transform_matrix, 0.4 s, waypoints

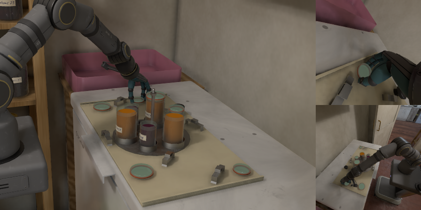R 553 317 23, 0 0 -100, 92 39 0, 40, tips 13 13 105, 18 66 106, 3 66 105. Base. Camera 71 -927 562, 38 84 -39, 92 -39 5
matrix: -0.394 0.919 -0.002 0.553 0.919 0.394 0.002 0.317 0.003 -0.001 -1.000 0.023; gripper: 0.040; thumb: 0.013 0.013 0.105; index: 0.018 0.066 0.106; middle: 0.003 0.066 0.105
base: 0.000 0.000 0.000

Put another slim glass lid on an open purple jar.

matrix: -0.305 0.952 -0.002 0.547 0.952 0.305 0.000 0.304 0.001 -0.002 -1.000 0.049; gripper: 0.024; thumb: 0.013 0.030 0.102; index: 0.017 0.052 0.104; middle: 0.004 0.058 0.104
